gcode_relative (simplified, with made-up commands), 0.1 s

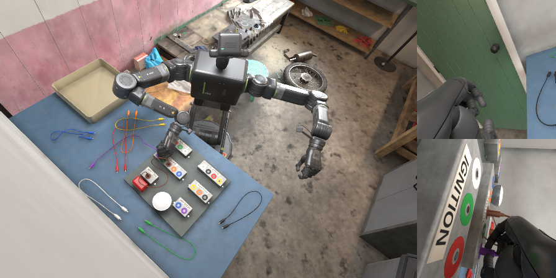R 509 -228 61, 39 -72 -58, 90 42 9, 0, tips 13 37 105, 18 58 109, 7 45 63, -10 43 56, -22 41 51. L 535 435 191, 37 -21 -91, -93 0 -37, 11, tips 17 -29 106, 18 -65 108, 6 -43 74, -10 -40 66, -22 -39 60. Base. Camera 1012 -33 1103, -53 4 -85, -14 98 13

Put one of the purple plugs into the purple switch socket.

T1 G91 G1 X0.3 Y0.0 Z3.7
T2 G91 G1 X0.3 Y-0.1 Z-0.1 A0.0 B0.0 C0.0 S10.6
